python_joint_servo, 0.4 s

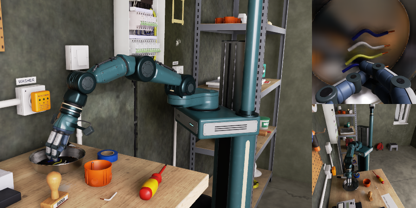R joints -24 -7 61 44 -1 49 -28, 664 334 29, 37 20 -90, 44 82 37, 0, tips 0 0 120, 10 1 122, -10 -1 121. Torso joints 662. Camera 604 1202 352, -26 -94 -20, -96 26 1
arm.servo_j([-0.415, -0.116, 1.065, 0.775, -0.017, 0.858, -0.489])
arm.gripper.move(0.000)
arm.move_thumb(0.000, 0.000, 0.120)
arm.move_index(0.010, 0.001, 0.122)
arm.move_middle(-0.010, -0.001, 0.121)
torso.move(0.662)

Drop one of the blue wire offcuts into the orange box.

arm.servo_j([-0.427, -0.101, 1.048, 0.696, -0.015, 0.952, -0.494])
arm.move_thumb(0.000, 0.006, 0.117)
arm.move_index(0.010, -0.005, 0.120)
arm.move_middle(-0.010, -0.004, 0.120)
